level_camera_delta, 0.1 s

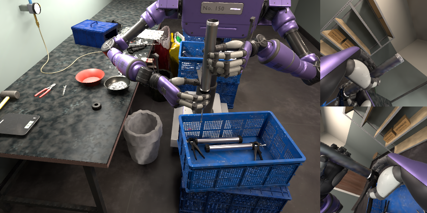R 226 659 980, 99 7 10, 8 17 -98, 91, tips 22 29 217, 42 141 219, 10 152 219, -17 75 98, -39 73 89. L 232 441 959, -100 0 -10, -10 2 100, 44, tips 26 -47 217, 36 -117 219, 7 -117 219, -22 -117 213, -49 -116 192. Camera 1635, 0 62 79, 100 0 0

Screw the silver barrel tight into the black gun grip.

R498499498500486500485t506526496i498489499m501486498r500500499l501500500 L505500500501519500485t502477494i499512497m500507498r500505499l500500500
